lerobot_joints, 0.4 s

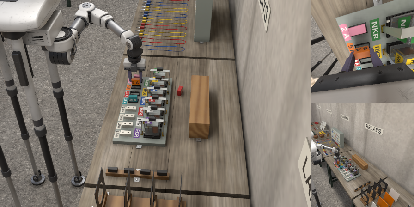R joints -88 96 94 132 88 83 46, 569 132 73, 0 -1 -100, 100 0 0, 43. Torso joints 673. Base. Camera 854 -1577 1312, -8 77 -63, 100 10 -1
{"j1.pos": -88.2, "j2.pos": 96.0, "j3.pos": 93.8, "j4.pos": 132.3, "j5.pos": 87.6, "j6.pos": 82.7, "j7.pos": 46.2, "grip.pos": 39, "t1.pos": 672.7, "forward.pos": 0.0, "left.pos": 0.0, "turn_left.pos": 0.0}

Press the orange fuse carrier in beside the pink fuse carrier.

{"j1.pos": -87.4, "j2.pos": 94.6, "j3.pos": 96.5, "j4.pos": 131.8, "j5.pos": 90.4, "j6.pos": 81.7, "j7.pos": 45.8, "grip.pos": 30, "t1.pos": 673.5, "forward.pos": 0.1, "left.pos": 0.0, "turn_left.pos": 0.0}
